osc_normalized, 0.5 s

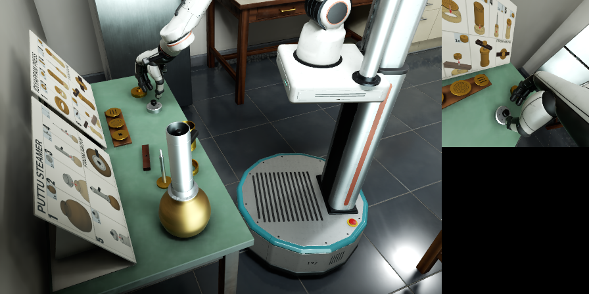R 652 25 885, 3 -4 -100, 67 -74 5, 41, tips 21 35 177, 33 98 178, 9 98 178, -14 57 94, -30 55 84. Base. Camera 457 1158 1598, -4 -75 -66, -100 4 1

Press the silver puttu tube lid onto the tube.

[-0.002, -0.005, -0.138, 0.000, 0.000, 0.000, 0.58, 0.001, 0.040, 0.000, 0.000, -0.048, 0.000, 0.000, -0.048, 0.000, 0.000, 0.000, 0.000, 0.000, 0.000, 0.000, 0.000, 0.000, 0.000]
